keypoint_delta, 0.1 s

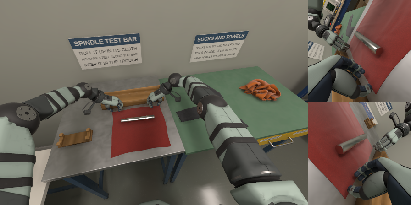R 5 580 507, -5 99 13, -97 -2 -23, 23, tips 13 21 105, 18 57 105, 3 57 105, -10 57 102. L -213 568 461, 0 99 15, -99 2 -17, 27, tips 13 -19 104, 18 -58 106, 4 -59 105, -10 -59 102. Base. Camera 1462, 0 74 67, 100 0 0

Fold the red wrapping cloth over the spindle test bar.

R500508500504500502495500500t500501499i500500500m500499500r500500500 L500503500505500501496500500t500498500i500503500m500502500r500501500 B500500500
